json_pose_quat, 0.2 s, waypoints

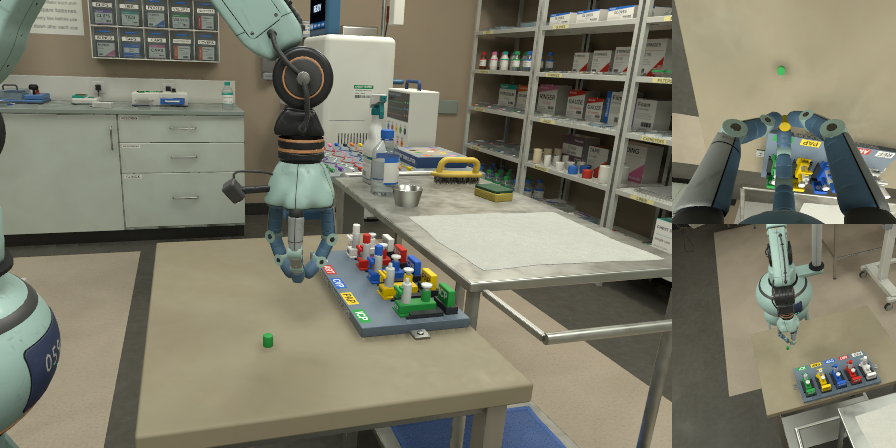R 408 -68 103, 0 -1 -100, 32 95 0, 8, tips 0 -11 147, 11 6 147, -11 6 146. Base. Camera 262 -757 374, 26 92 -28, 96 -26 4
{"arm": {"position": [0.408, -0.068, 0.103], "rotation": [0.001, 0.163, 0.987, -0.002], "gripper": 0.008, "thumb": [0.000, -0.011, 0.147], "index": [0.011, 0.006, 0.147], "middle": [-0.011, 0.006, 0.146]}, "base": [0.000, 0.000, 0.000]}

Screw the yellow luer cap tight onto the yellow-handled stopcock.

{"arm": {"position": [0.446, -0.048, 0.102], "rotation": [0.001, -0.028, 1.000, -0.002], "gripper": 0.000, "thumb": [0.000, 0.000, 0.141], "index": [-0.003, -0.002, 0.138], "middle": [0.002, -0.001, 0.139]}}
